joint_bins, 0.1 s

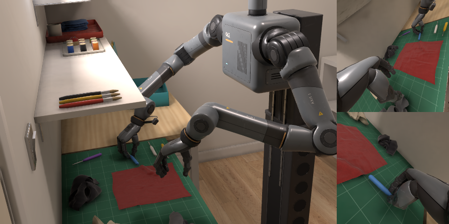R joints 18 60 -46 90 -134 32 -158, 511 -243 799, -1 1 -100, 97 26 -1, 7, tips 17 34 123, 24 58 125, 6 56 125, -13 52 121. L joints -10 40 -17 133 36 -68 -1, 438 192 944, 0 0 -100, -80 60 0, 50, tips 17 -13 124, 27 -80 125, 6 -80 125, -16 -80 121. Torso joints 757. Base. Camera 732 1206 1581, -25 -89 -38, -95 29 -6

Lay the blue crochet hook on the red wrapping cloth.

127 130 130 131 127 131 131 0 128 128 128 128 128 128 128 128 128 128 128 128 128 128 128 128 128 128 128 132 128 128 128 128 128 128 128 128 128 128 128 128 128 128 128 128
